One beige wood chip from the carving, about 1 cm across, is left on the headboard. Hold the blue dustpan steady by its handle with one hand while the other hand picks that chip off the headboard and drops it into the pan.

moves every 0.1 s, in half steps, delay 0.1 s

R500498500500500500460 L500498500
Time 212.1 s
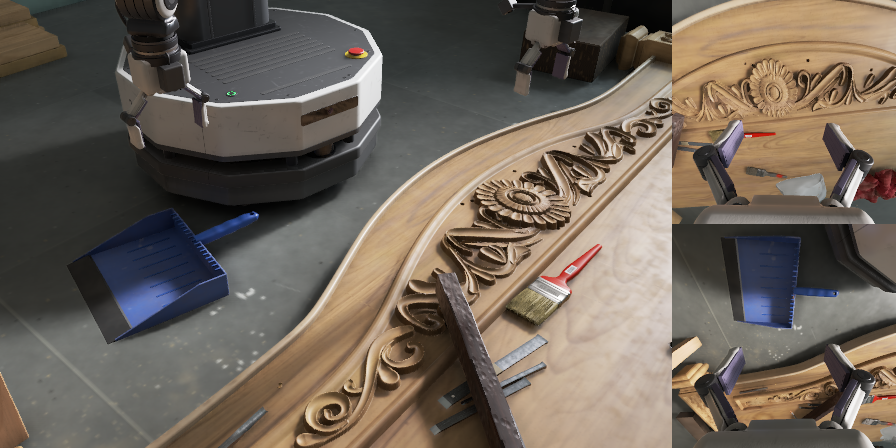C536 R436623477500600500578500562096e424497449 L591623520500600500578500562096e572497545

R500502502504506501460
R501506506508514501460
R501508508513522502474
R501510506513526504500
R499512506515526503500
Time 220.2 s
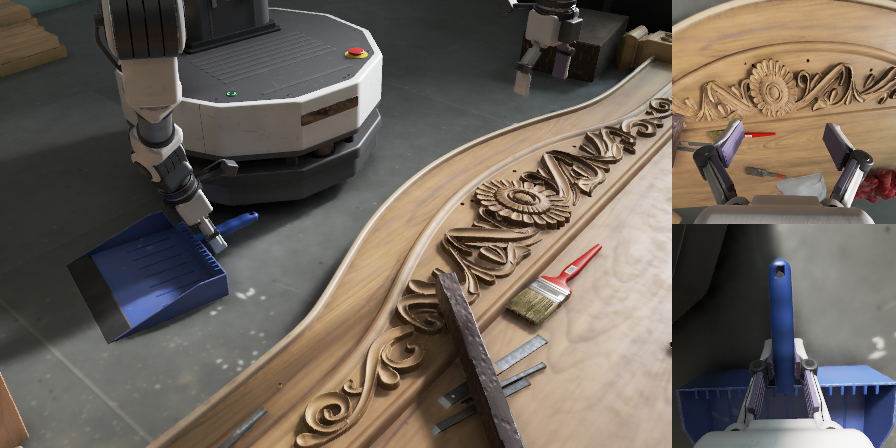C536 R443688496529594519554500416020e441568451 L591623520500600500578500562096e566501552

R515462481 L464510492492500510500
R520448476498498502500 L454512490489500516500
R528434473498488502500 L449514489487498519500
R534428476500478500500 L453514488485498519500
R531438482500476500500 L462510490487500517500
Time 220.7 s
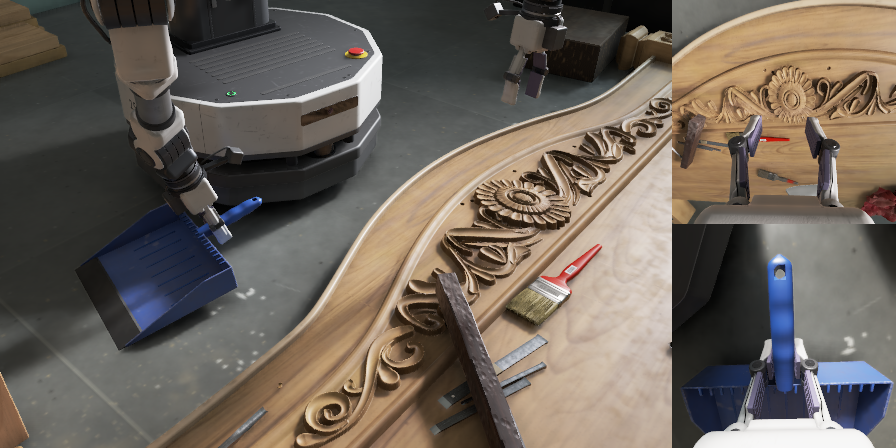C536 R448677491528594520557500418021e440555448 L582626518490599493577512562056e564502550

R523458492498482500500 L473506495490500512500
R514478498498490500500 L486504498495500507500
hold
hold
L498498500
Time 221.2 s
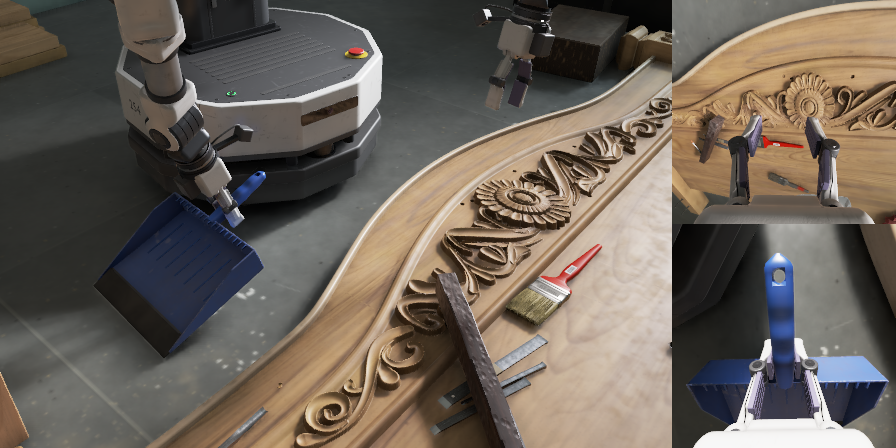C536 R453668488526594524567500426020e442543449 L576628516481597486576523561056e565504550

hold
hold
hold
L500498502
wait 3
R505510505498500502500
R510528508495500505500
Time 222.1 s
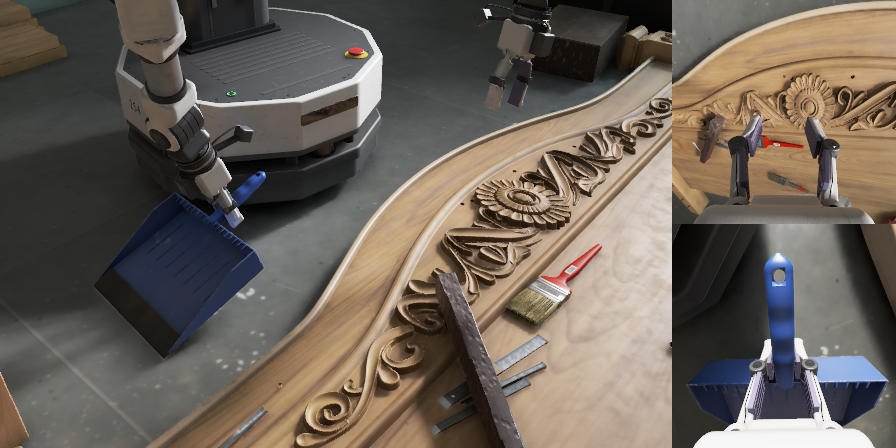C536 R453668488525594523567500426020e442543449 L576628516481597486576523561056e565504550

R515548514490500510500
R515562518488500512500
R515562516488500512500
R510554510491500508500
R507540507495500505500
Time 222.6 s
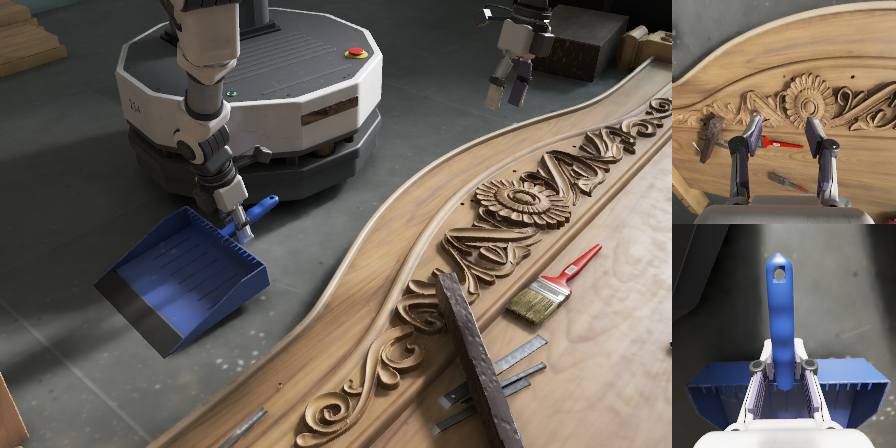C536 R457681491516598515567501426021e462556457 L576628516481597486576523561056e565504550

R505526503496500503513
R502510502
hold
hold
hold
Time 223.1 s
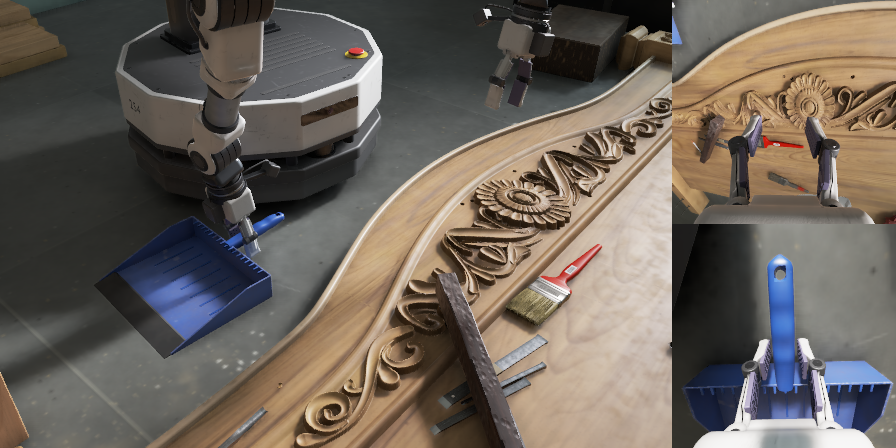C536 R458688492513598512567501426034e467562461 L576628516481597486576523561056e565504550

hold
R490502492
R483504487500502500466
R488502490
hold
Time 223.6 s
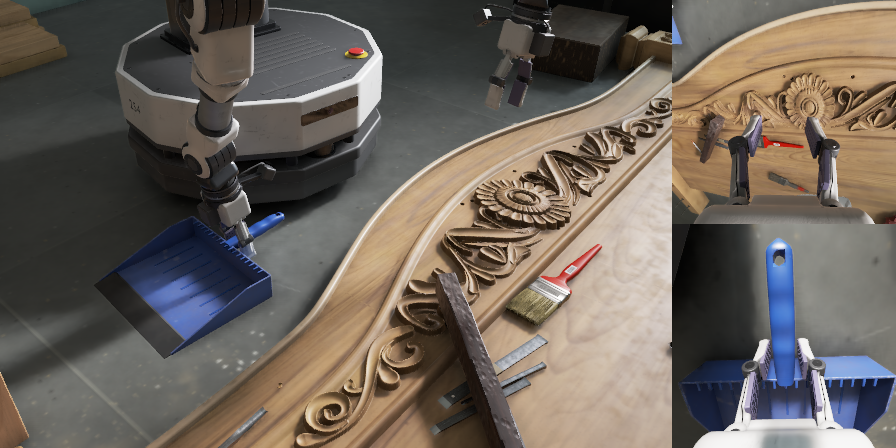C536 R456688491513598512567501425029e464562459 L576628516481597486576523561056e565504550

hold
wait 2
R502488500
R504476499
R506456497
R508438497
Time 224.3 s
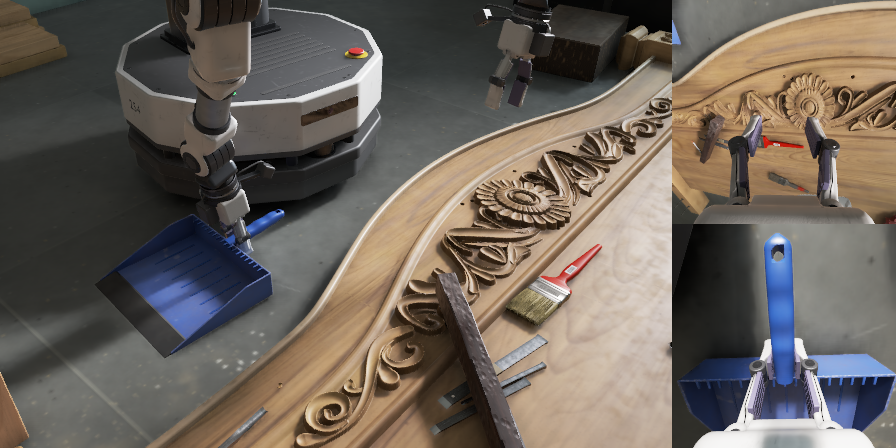C536 R456686490513598513567501425020e464560458 L576628516481597486576523561056e565504550

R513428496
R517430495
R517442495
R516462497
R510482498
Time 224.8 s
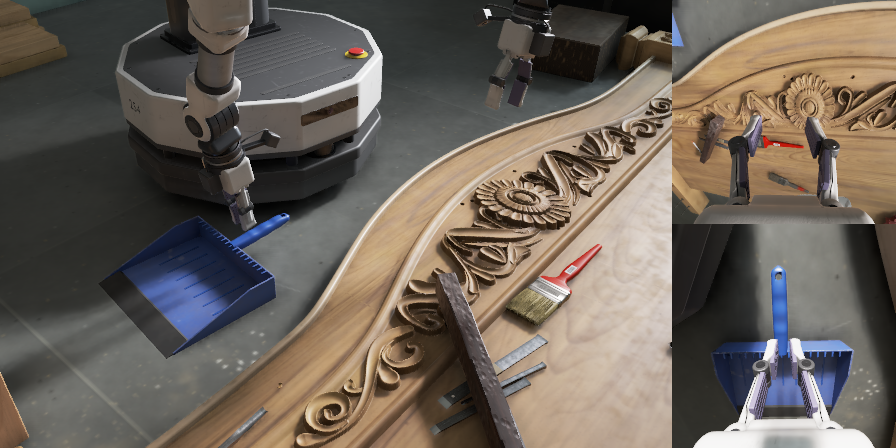C536 R459670489513598512567500425004e465543458 L576628516481597486576523561056e565504550

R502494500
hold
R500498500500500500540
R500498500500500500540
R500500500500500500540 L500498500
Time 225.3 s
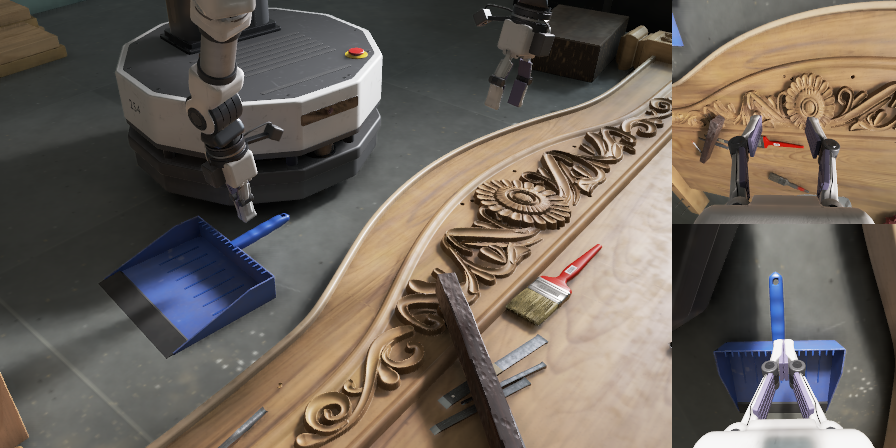C536 R461667489513598512567501425000e466540459 L576628516481597486576523561056e565504550

R498512500500500500531
R494526503
R490546504500502498500
R489562504498504498500
R489568504
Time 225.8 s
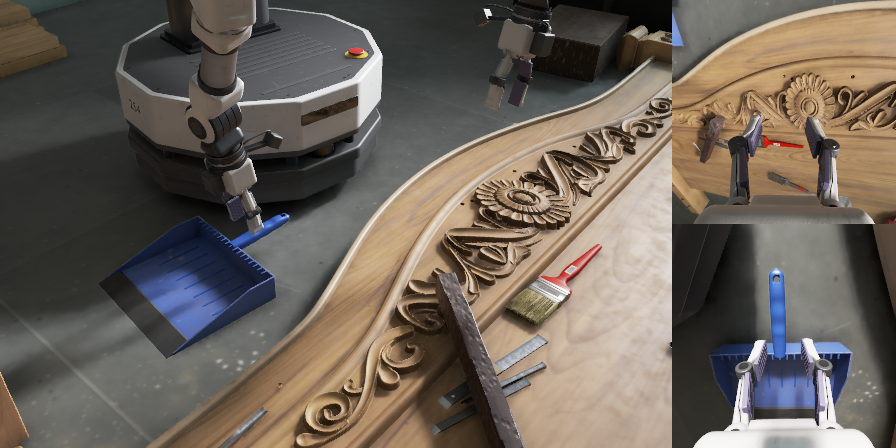C536 R460673489513598512566501425044e465546458 L576628516481597486576523561056e565504550

R492562503
R496546503
R498530500
R500516500
hold
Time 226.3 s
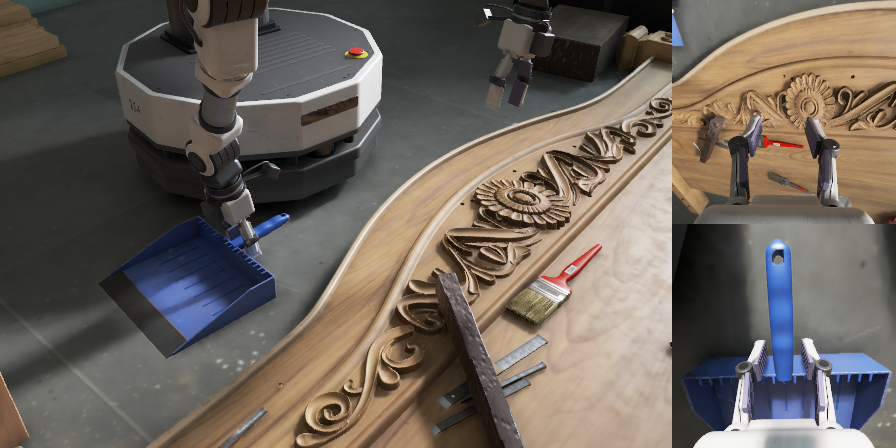C536 R458688490514598512565500424044e466561460 L576628516481597486576523561056e565504550

R500498500
R500496500500500500460
R500498500500500500460
R500500500500500500460
R500500500500500500471
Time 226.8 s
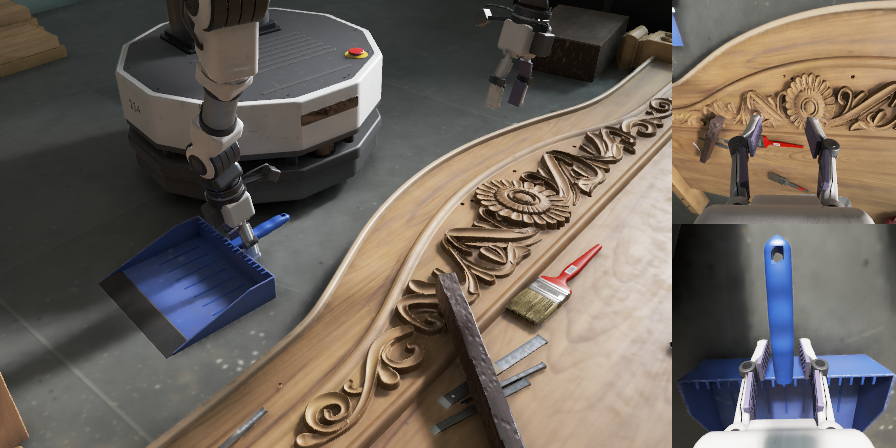C536 R458688490514598512565500424029e466562460 L576628516481597486576523561056e565504550

hold
hold
R500488500
R502476498
R506458497
R510440496
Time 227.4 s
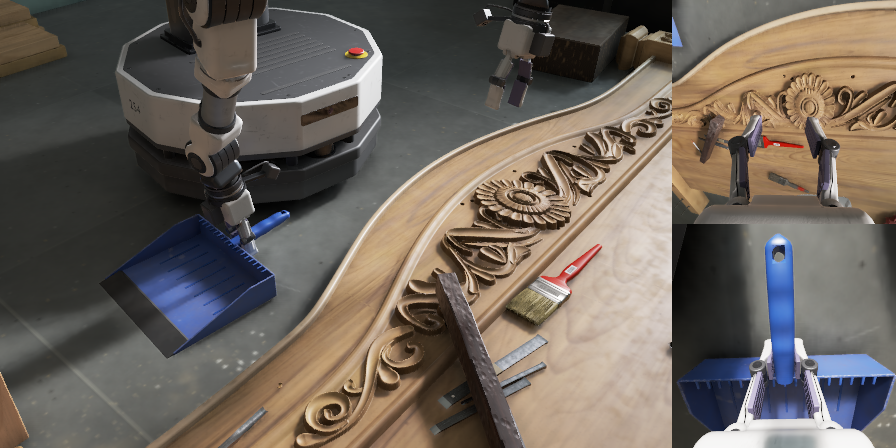C536 R458686490514598512565500424020e465559459 L576628516481597486576523561056e565504550

R513428496
R515430495
R515442495
R514460498
R508480499
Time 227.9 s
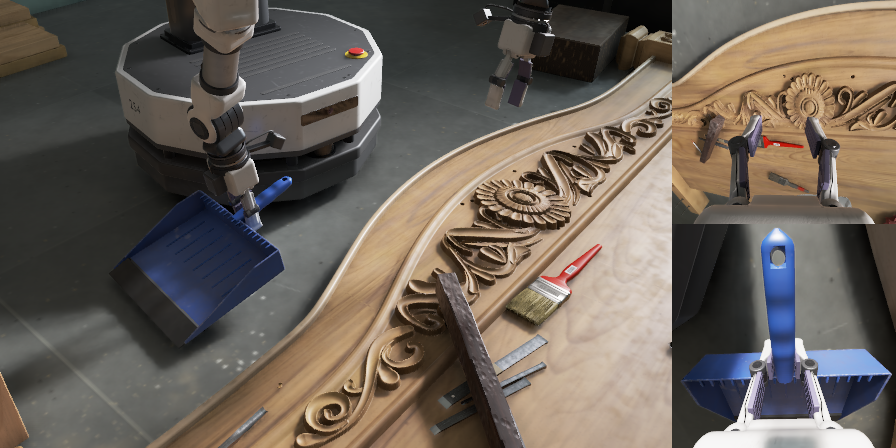C536 R462670488514598512565500424020e467542459 L576628516481597486576523561056e565504550

R502492500
hold
R500498500
R500496500 L498498500
R504482497 L489502496498500502500
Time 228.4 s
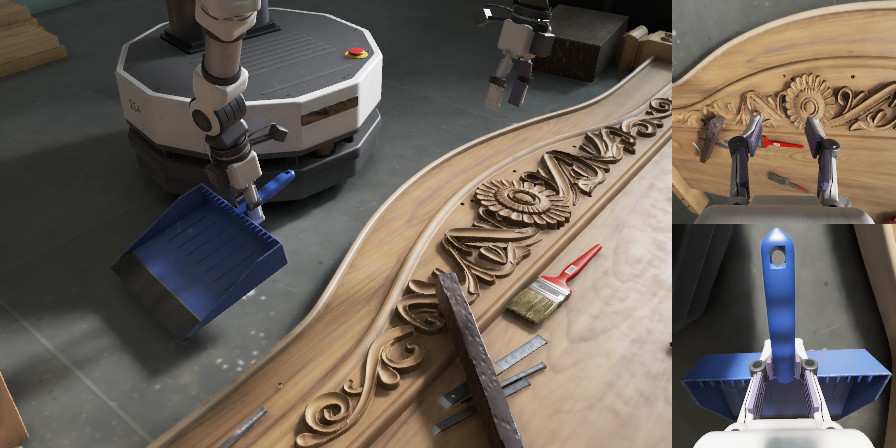C536 R463668488514598512565500424020e467540460 L576628516481597486576523561056e565504550

R510464496 L478506490495500507500
R517440493 L465510484490500514500
R525422490 L454512480487498519500
R532418488498492502500 L453512478485498521500
R539426489498484500500 L455510477483498521500
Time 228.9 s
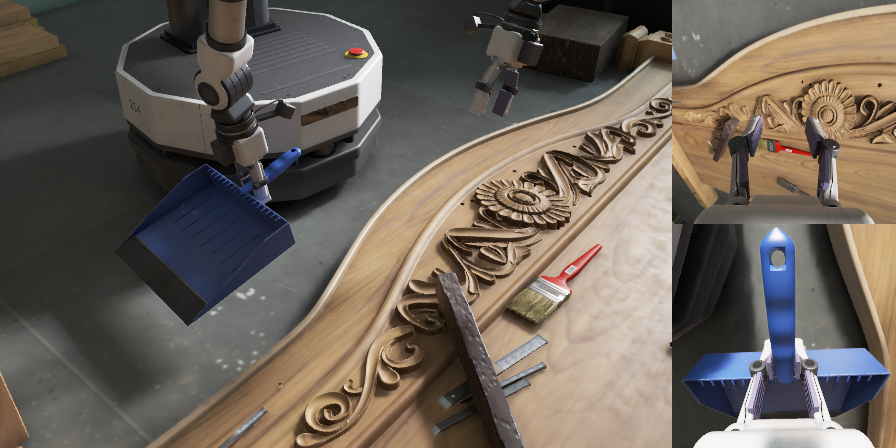C536 R467654487514598512566500424020e468527463 L567630512471594480572535560056e563506547

R542442486500476500500 L458510479482498523500
R542460486500470500500 L458510481482500523500
R538476487498470500500 L462508480483500521500
R537484490498470500500 L464508482483498521500
R537490490500468500500 L466508482484498523500
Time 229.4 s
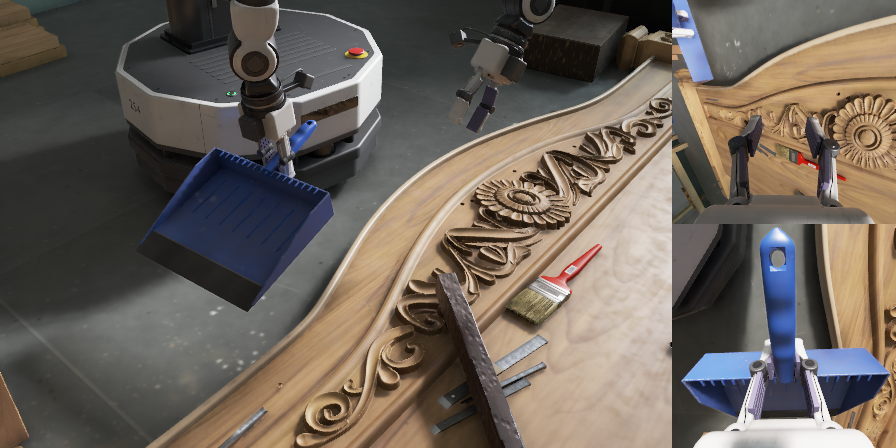C536 R478643483510598515582500442020e475511474 L556633506454582467563557554056e565513545

R539494489500466500500 L467508484484498523500
R537498490498466500500 L467506484484498523500
R535500490496466501500 L467506484482498523500
R534500488494466501500 L467506485482498523500
R534500486494466501500 L467506485483498521500
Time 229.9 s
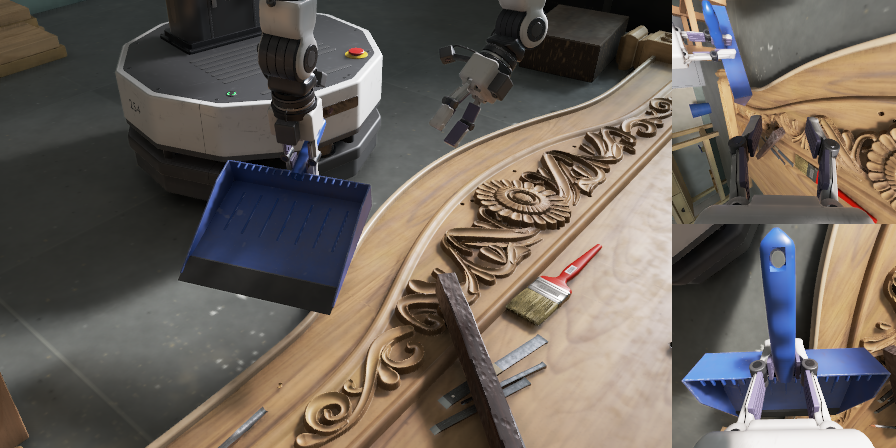C536 R488642480505599516596500471020e482511481 L547636502439565455548575545056e567523542

R534502486494464501500 L467506484483500521500
R532504486494464501500 L467508484483500521500
R532502486494466501500 L467508485484498523500
R532502484492466499500 L467506485484498523500
R532504484492466499500 L467506484483498521500
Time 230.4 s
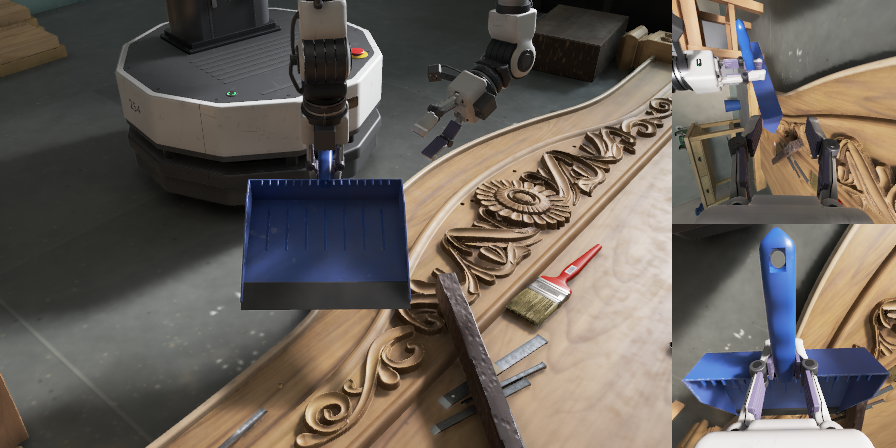C536 R497644477499599513600501503020e488513487 L539638497429545446531589533056e568535540

R532506484492466499500 L465508484485498521500
R533506482493468497500 L463508484486498523500
R535506480493468497500 L462508482483498521500
R535508480491466497500 L460508481483498521500
R537508479491466495500 L458510481483498521500
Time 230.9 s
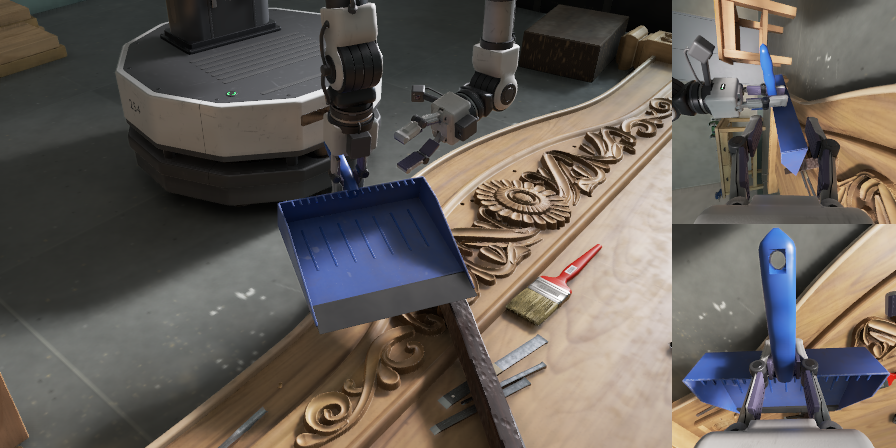C536 R506646472497600507594501535020e492517490 L529640492423522440512597520056e564549536

R541508477491466495500 L456510479483498521500
R542510474493468495500 L456512479485498521500
R539508477493474495500 L463510484491500516500
R529506481495482497500 L474506488494500509500
R518502489495490497500 L486502492
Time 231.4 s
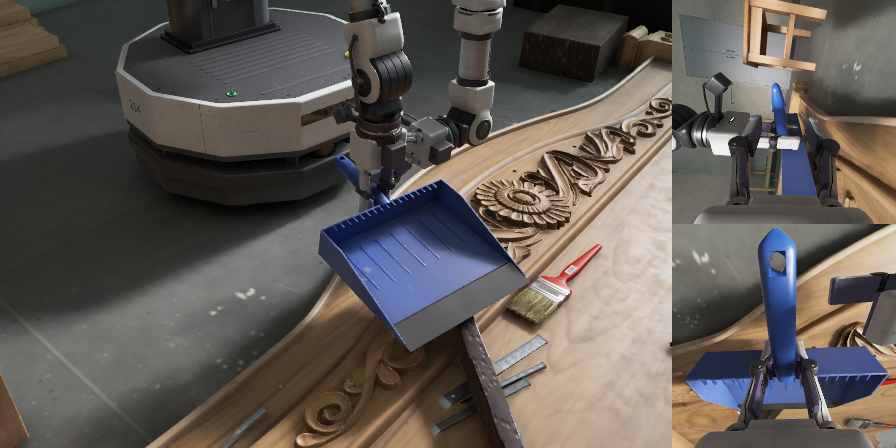C536 R516649466499600501580500560020e494523490 L518643487421501439495599509056e557564534

R509500494 L493500497
hold
hold
hold
L488496490500500502500
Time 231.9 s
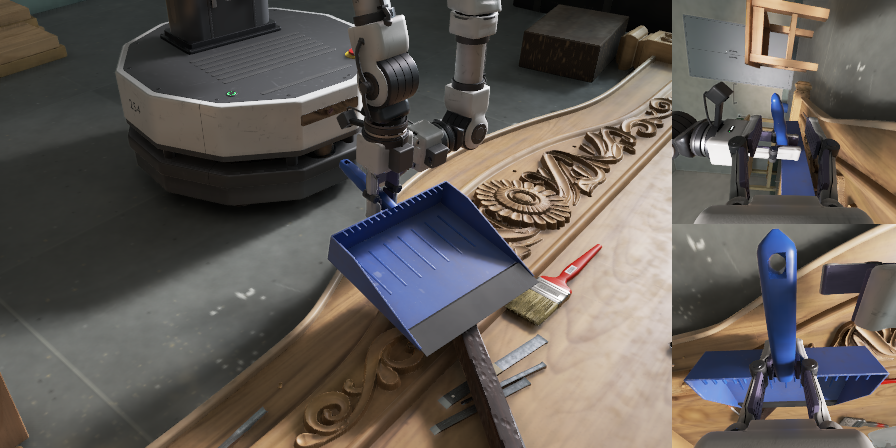C536 R518650464499600500578500562020e494525490 L517644487421500438494600508056e555566534

L474494478505500505500
L458492467510500508500
L451490462510500510500
L458490467508500509500
L474492478505500505500
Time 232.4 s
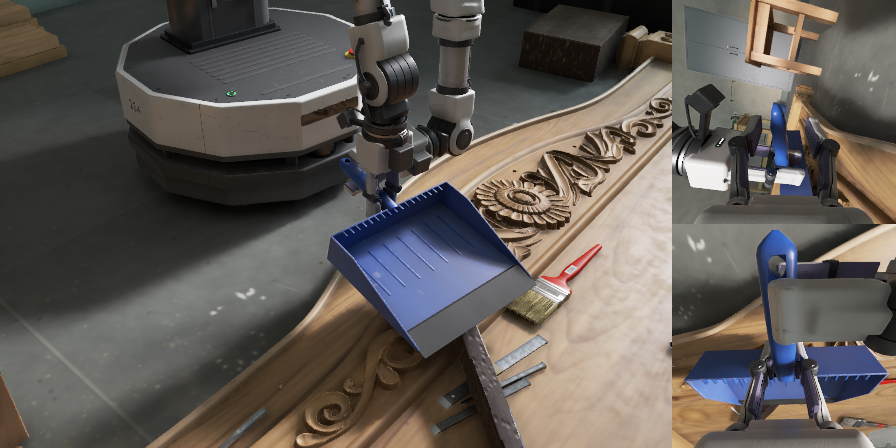C536 R518650464499600500578500562020e494525490 L508642479421499439488598514056e548566530

L486496490
hold
L500498500
L500498500500498500460
L500498500500500500460
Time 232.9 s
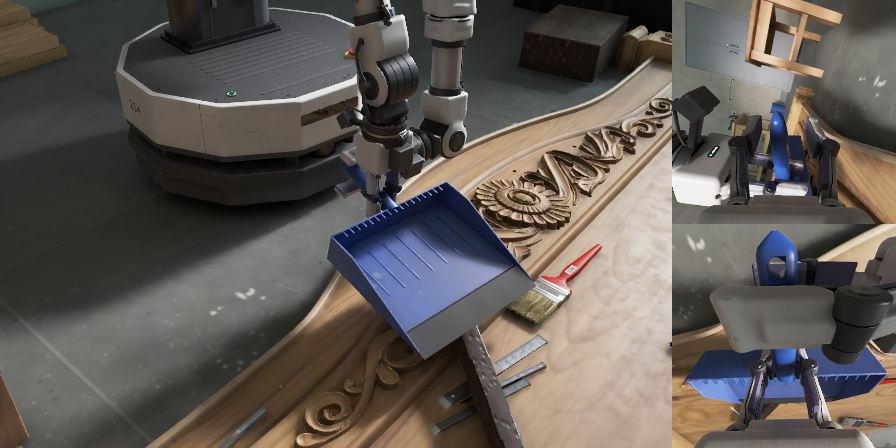C536 R518650464499600500578500562020e494525490 L505642477421499439486598516056e545566529

L500498500500500500460
R500498500500500498500 L500498500500500500466
hold
hold
hold
hold
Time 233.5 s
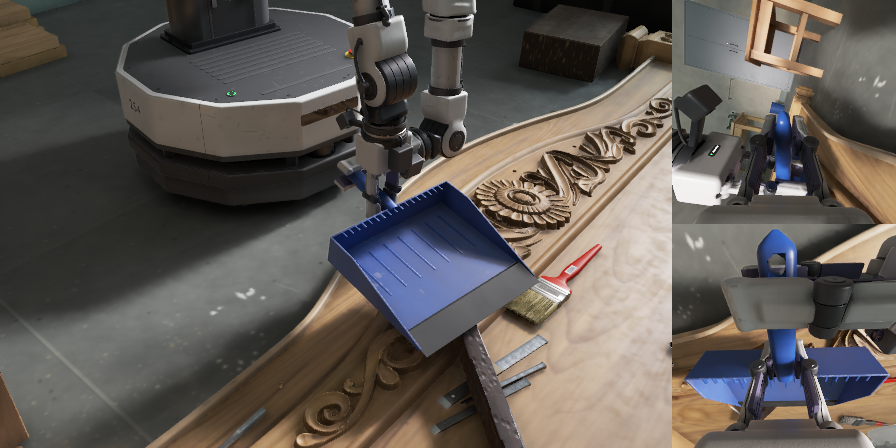C536 R518650464500600500578500562020e494525490 L505642477421499439486598517021e545566529

R500496502500500500523
hold
hold
hold
R498488500
R498466502
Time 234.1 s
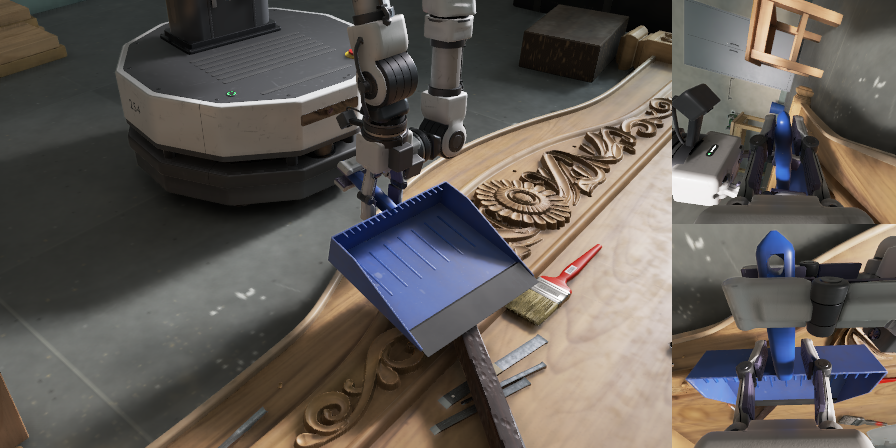C536 R518650464500600500578500562043e495524490 L505642477421499439485597517021e545566529

R495438497500502500500
R488412488500508500500
R474410468502514500500 L500498502495500495500
R459428442502518500500 L500496502490500492500
R447456420500522502476 L500496500488500490500
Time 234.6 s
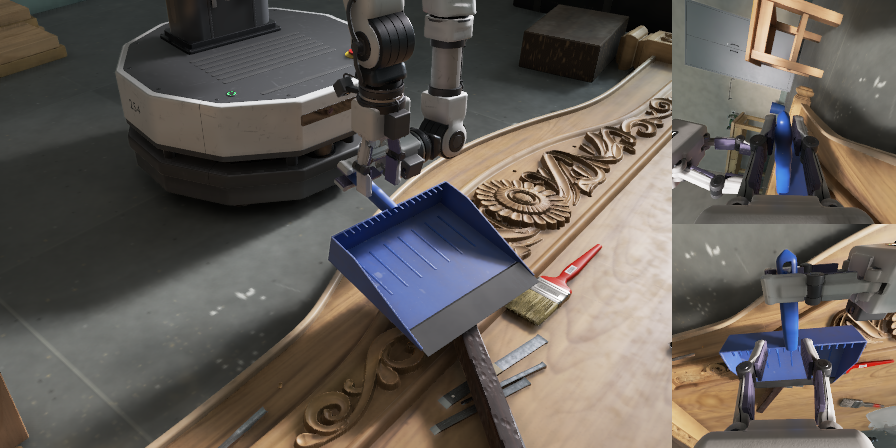C536 R516633461501600500582500558043e490511492 L505642477421499439486598516021e545566529

R441482409500526502500 L500496500488500490500
R439504405500530502500 L500496500486500490500
R439520405498532500500 L500496500486500490500
R443536408498532502500 L498496500488500492500
R446550414498532502500
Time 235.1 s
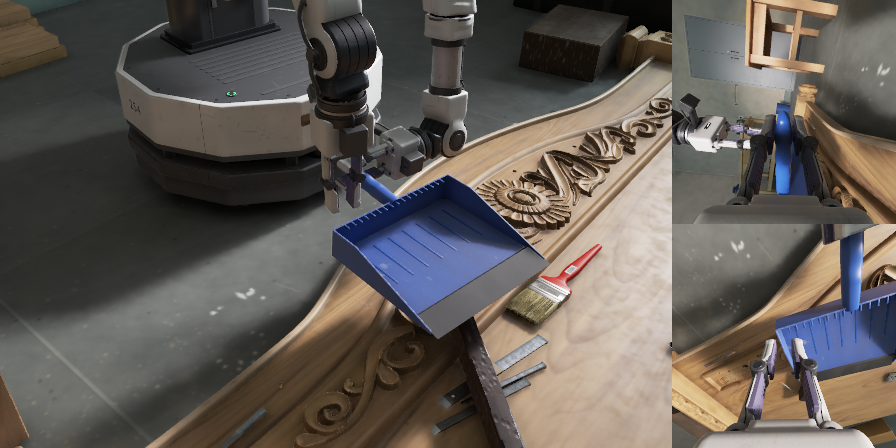C536 R501630438501600501593499537019e472510473 L505641477421499439494600506021e545566529

R450562422496532503500 L500498500
R452570425496532501500
R456580433498530500500 L500498502
R458586436498528500500
R461590442496526501500
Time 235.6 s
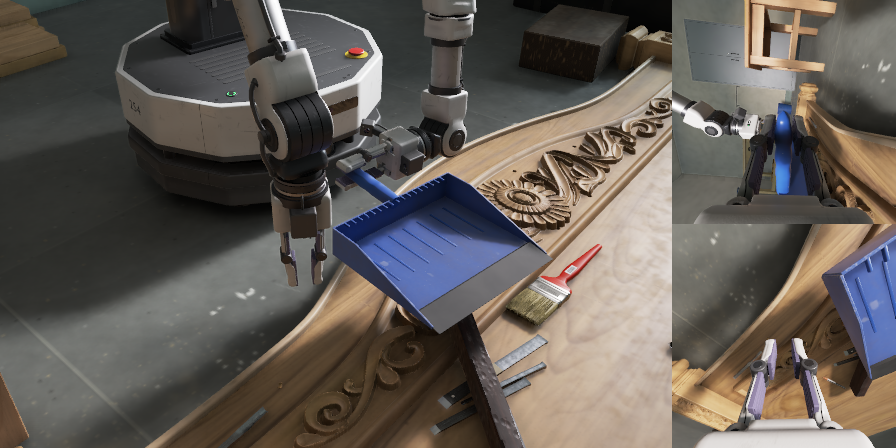C536 R488646417500600502600499509019e462530458 L505641477421499439495600504021e545565529

R464592445496524501500
R469582453496520501500
R478558465498512500500
R484536478498506500500
R490518490
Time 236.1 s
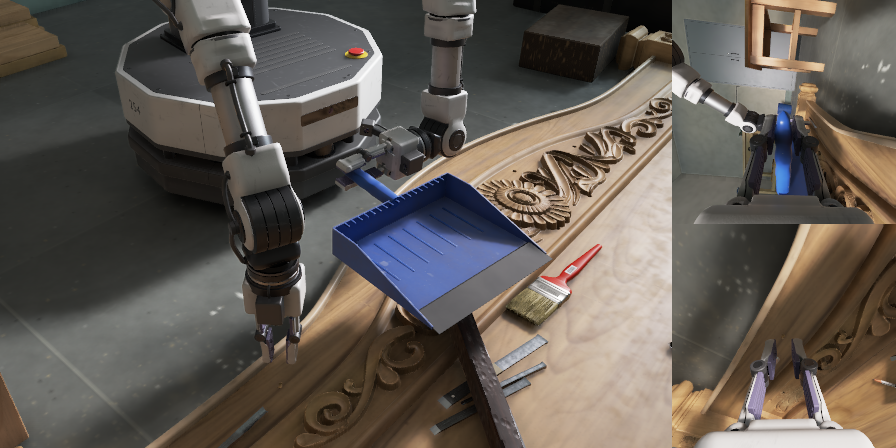C536 R480668404500600501599500490019e457557454 L505641477421499439495600504021e545565529

R497506496
hold
hold
hold
hold
hold
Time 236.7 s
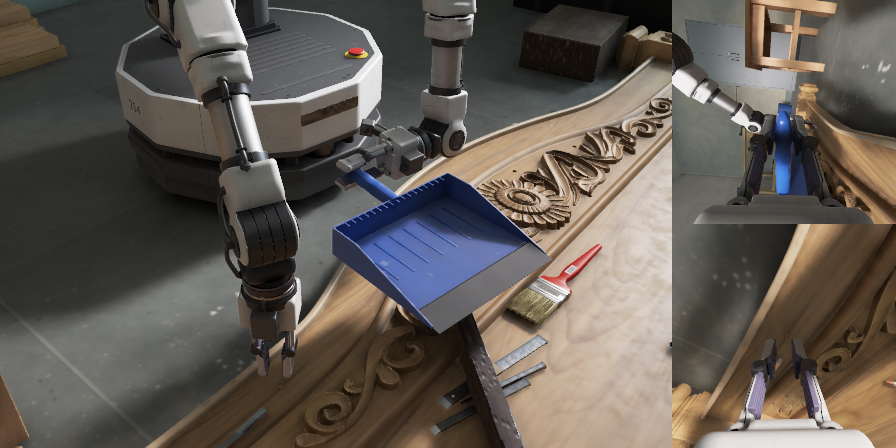C536 R479671403500600500599500489019e456561455 L505641477421499439495600504021e545566529

L500496500
hold
L500496500
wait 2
R500510502500508500500
R502524502500514500500
R504534501500518500500
R504532501498516500500
R500526502498510500500
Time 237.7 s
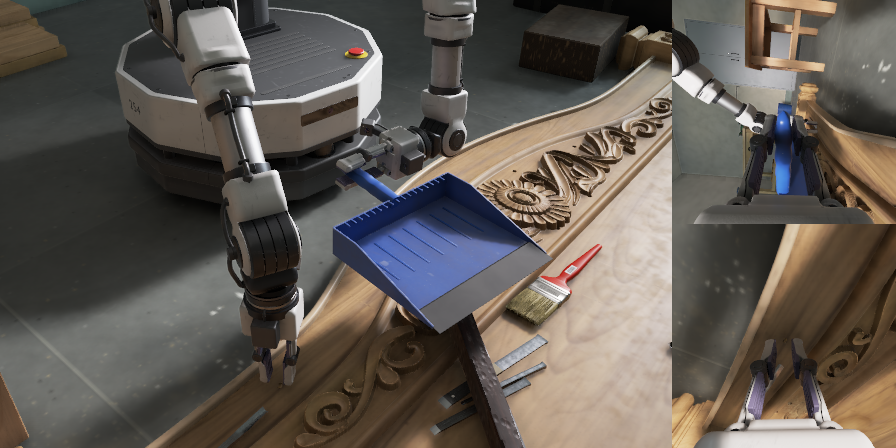C536 R480675403500600501598500481019e456568456 L505641477421499439495600504021e545565529

R500516500
R500508500
hold
hold
hold
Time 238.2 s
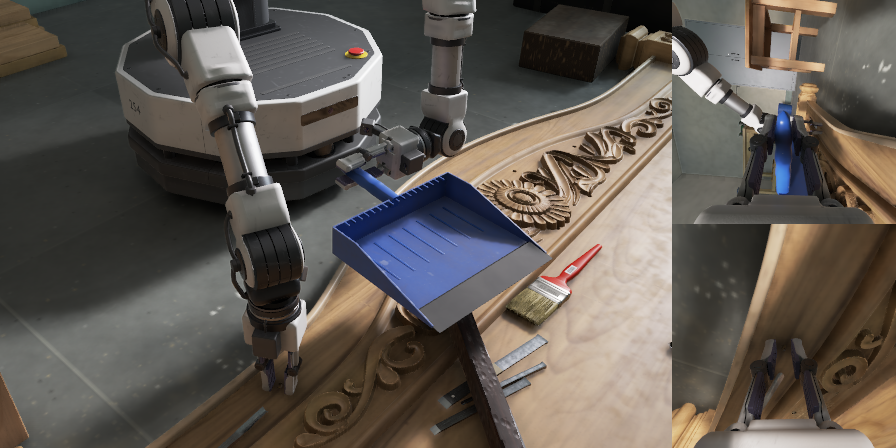C536 R480679403500600500597500476019e456573457 L505641477421499439495600504021e545565529

hold
R498506502500500500490
R498506502500500498490
R498506502500500498490
R498506502500500500496
hold
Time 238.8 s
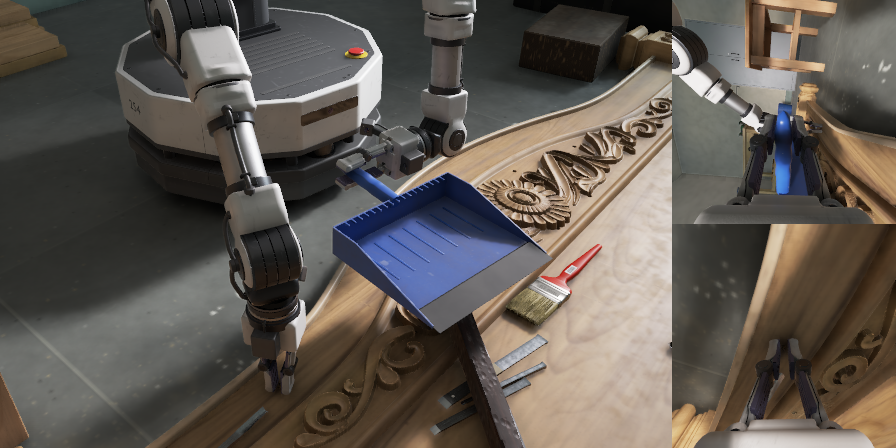C536 R480679403500600500597500476007e456573457 L505641477421499439495600504021e545565529

hold
hold
hold
R498498502
R498486502
R500468502
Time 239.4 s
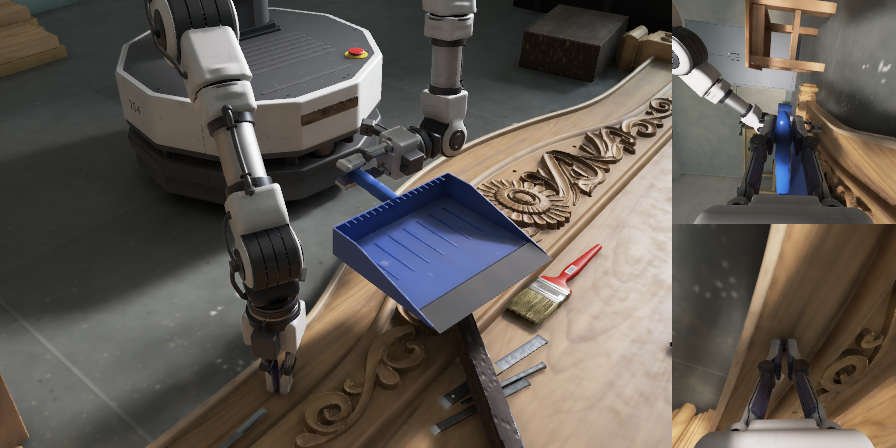C536 R480679402500600500597500476003e456573457 L505641477421499439495600504021e545565529

R500450502
R500444502
R498460502
hold
hold
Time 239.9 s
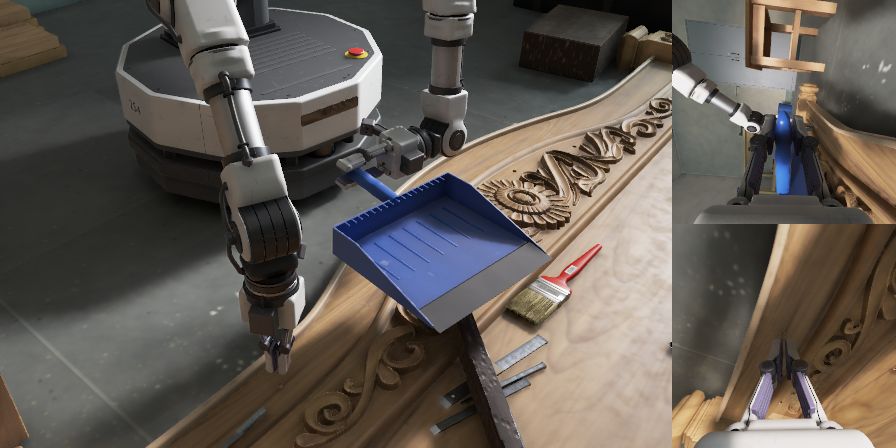C536 R480669403500600500597500476003e457560455 L505641477421498439495600504021e545565529

R500496502500500500517
R500496502 L500498502
hold
hold
L500498500
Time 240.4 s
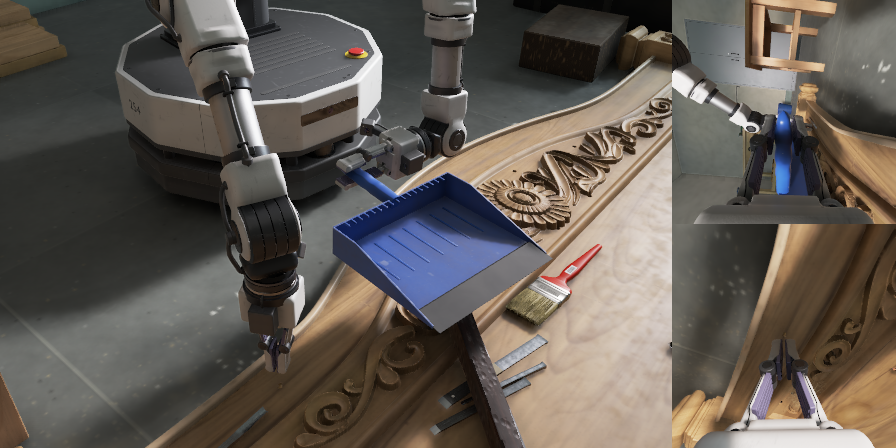C536 R480669403500600500597500476003e457559454 L505641477421499439495600504021e545565529

hold
hold
hold
R500512500
R500528500
R498540502
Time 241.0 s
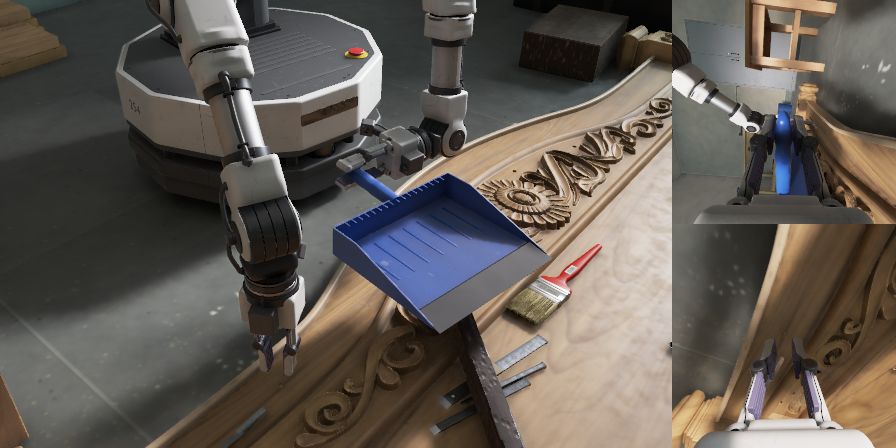C536 R480670403500600500597500476020e457561455 L505641477421499439495600504021e545565529

R498540502
R500532500
R500518500
R500508500
hold
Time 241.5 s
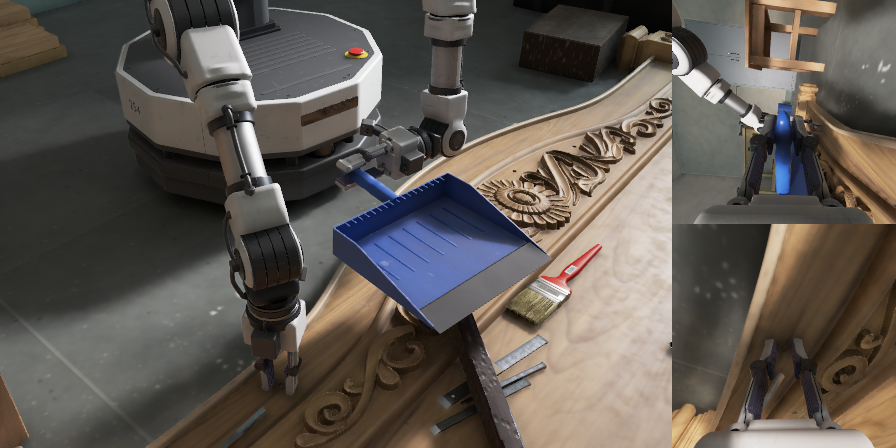C536 R480679403500600500597500476020e456573457 L505641477421499439495600504021e545565529

hold
hold
hold
R498504502500500500490
R498504502500500500490
R498504502500500500488
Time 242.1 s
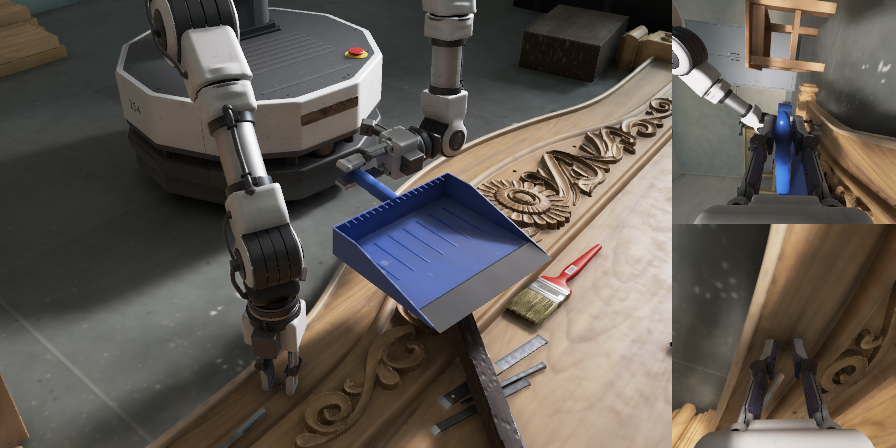C536 R480679403500600500597500476018e456573457 L505641477421499439495600504021e545566529

hold
R498510502 L500498500500500500500
hold
R498502502
hold
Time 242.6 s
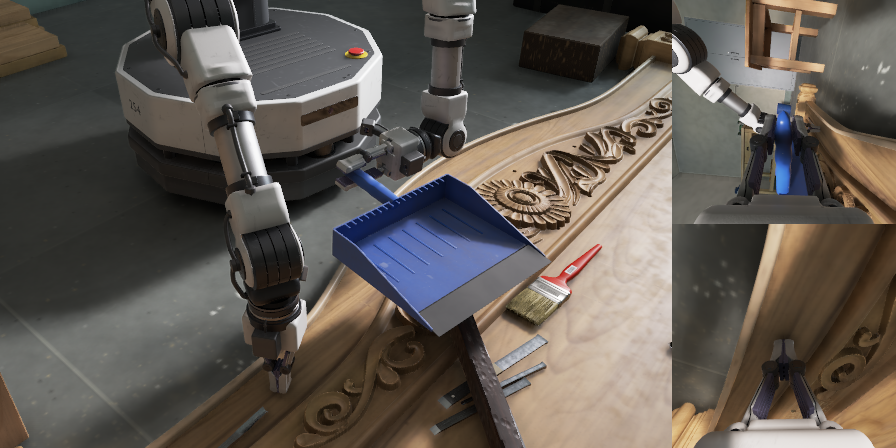C536 R480679402500600500597500476000e456573457 L505641477421499439494600505021e545566529

hold
R498490502500500500514 L500496502495500497500
R498480502 L500496502493500495500
R500470502498500500500 L500496502493500495500
R500470502
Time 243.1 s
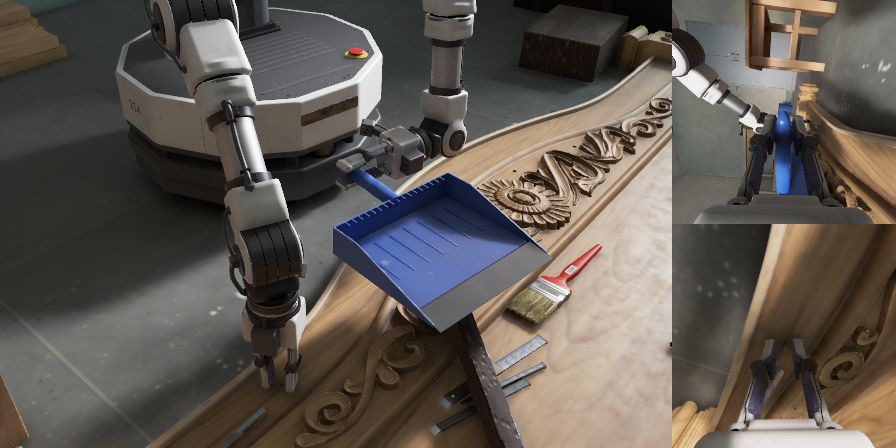C536 R480677402500600500597500476020e456571457 L505641477421498439495600503021e545566529

R498480502
hold
hold
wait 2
R500496500500474500500
R500496500500446500500
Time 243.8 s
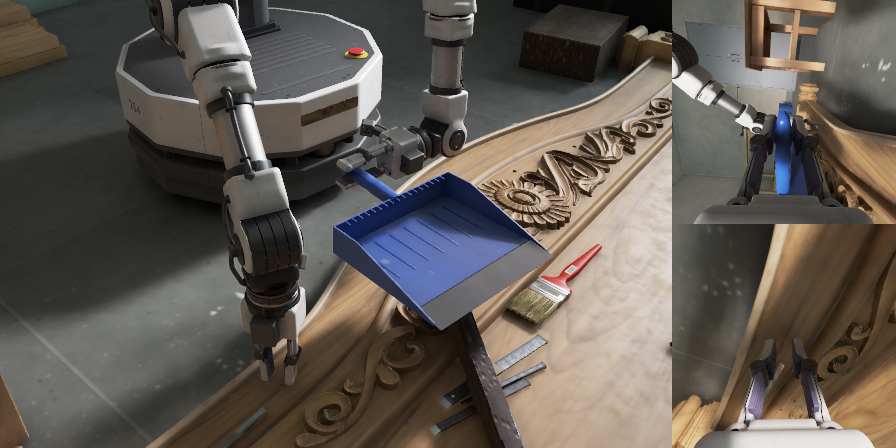C536 R480674403500600500597500476020e457565456 L505641477421498439496600503021e545565529

R500498500500426500500
R500498502498412500500
R500498502498404500500
R500496500500402500500
R498496500500408500500
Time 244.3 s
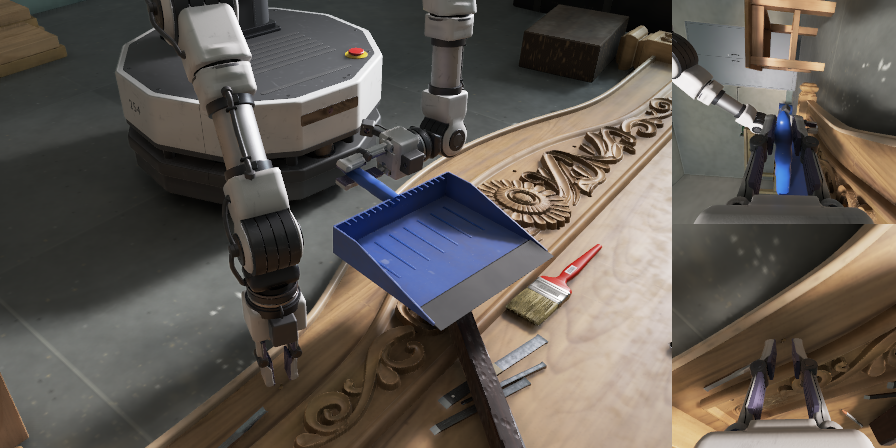C536 R480674402500600499590500544020e457565456 L505641477421498439496600503021e545565529

R498498502500418500500
R500504502500440500500
R502512500500464500500
R502518498498480500500
R500520500498486500500
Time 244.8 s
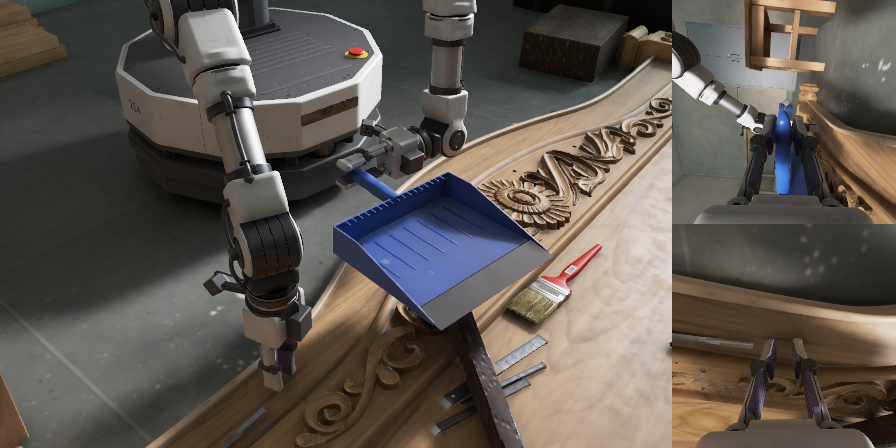C536 R480675402500600500546500589020e456568456 L505641477421499439496600503021e545565529

R500518502500492500500
R500512502
R500506502
hold
L500498500
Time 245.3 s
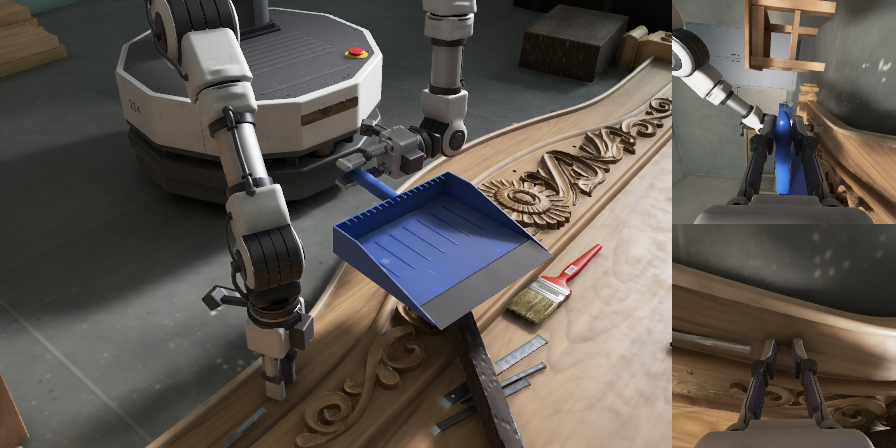C536 R480679402500600500540500592020e456574458 L505641477421498439496600503021e545565529

hold
hold
R498506502500500500490
hold
hold
R501504504500500500497
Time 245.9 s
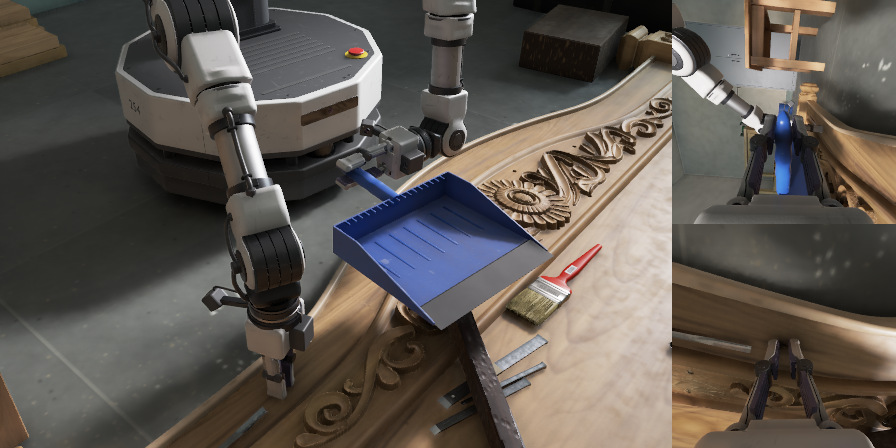C536 R480679402500600500539500592011e456575458 L505641477421498439496600503021e545566529

hold
hold
R499504504
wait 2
R499492504
R499480504
R500458502
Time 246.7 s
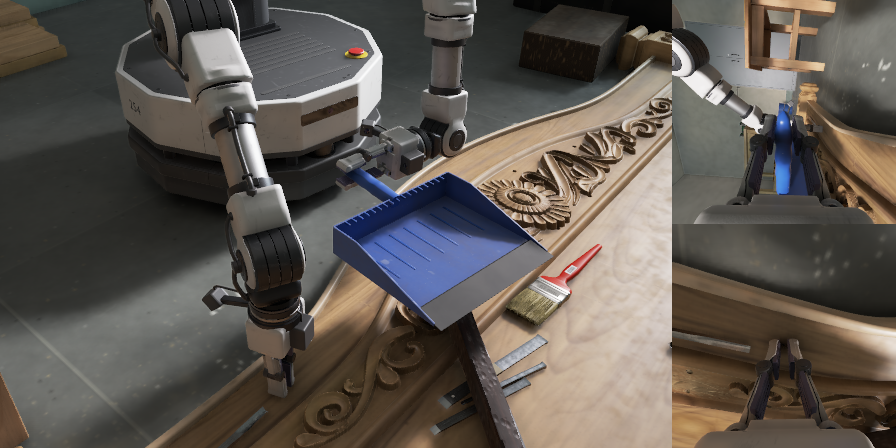C536 R480679402500600500539500592009e456574458 L505641477421498439496600503021e545566529

R500444502
R498448500
R498462500
R500478502
R500490502
